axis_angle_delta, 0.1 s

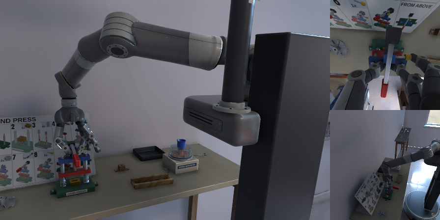R 501 465 172, -11 -1 -99, 5 -100 0, 11, tips 0 -13 176, 30 72 178, 0 21 180, -30 97 176. Base. Camera -539 572 558, 88 -44 -20, -43 -90 5

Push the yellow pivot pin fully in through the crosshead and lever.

position: -0.3 1.0 0.0; rotation: 0.69 0.03 0.72 0.9; gripper: 0.0; thumb: 0.0 0.0 0.0; index: 0.0 -1.5 0.2; middle: 0.0 -1.7 -0.6; ring: 0.0 0.1 0.0
base: 0.0 0.0 0.0
